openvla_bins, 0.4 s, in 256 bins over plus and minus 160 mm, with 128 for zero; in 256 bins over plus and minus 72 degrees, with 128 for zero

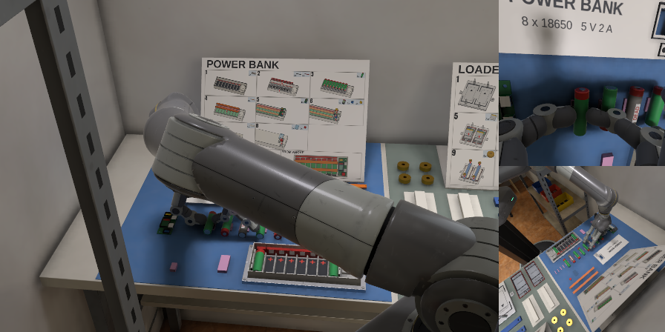R -89 128 1306, 22 81 54, 96 -10 -25, 11, tips 0 -19 158, 30 110 168, 0 15 160, -30 108 169. Base. Camera 860, -5 -82 -57

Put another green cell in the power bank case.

156 115 97 128 128 127 0 128 128 128 128 128 128 128 128 128 128 128 128 128 128 128
